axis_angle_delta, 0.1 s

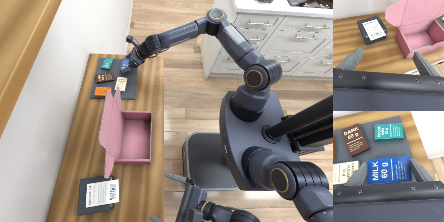R 671 -404 909, 69 -10 -71, -14 -99 0, 91. L 476 242 1070, 76 -31 -58, -38 -93 0, 110. Base. Camera 502 222 1614, -7 -43 -90, -100 1 7

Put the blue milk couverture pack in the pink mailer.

right position: -1.5 3.3 2.4; rotation: 0.01 0.05 1.00 1.0; gripper: 8.3
left position: 0.0 0.0 0.0; rotation: -0.70 -0.71 0.02 0.1
base: 0.0 0.0 0.0
